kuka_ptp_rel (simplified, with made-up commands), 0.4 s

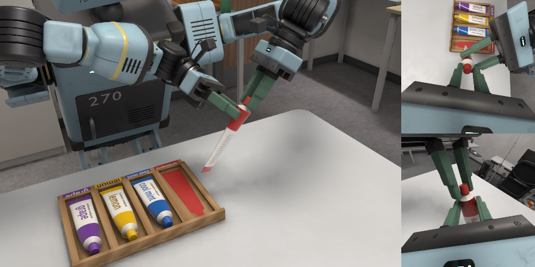R joints 147 0 -106 109 -140 69 -105, 513 148 180, 84 39 -38, 54 -69 48, 36. L joints -38 130 85 94 131 -76 -55, 518 175 204, -1 -58 -81, -99 14 -9, 25. Torso joints 382. Base. Camera 1117 -204 553, -78 35 -51, 43 90 -5

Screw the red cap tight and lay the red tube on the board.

R: GRIP(29.7)
L: PTP_REL {A1 -3.11, A2 -0.15, A3 4.35, A4 0.04, A5 -2.09, A6 -1.59, A7 -29.56}
L: GRIP(8.5)
